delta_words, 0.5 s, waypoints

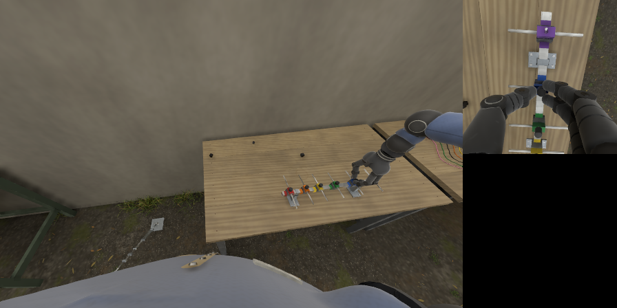R 645 694 414, 0 100 0, 14 1 -99, 9, tips 0 -17 176, 15 14 177, -15 15 178. Base. Camera 830, 0 77 64, 100 1 0

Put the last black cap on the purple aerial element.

R left 12 up 22 away 9 open 14t500493500i500508500m500507500
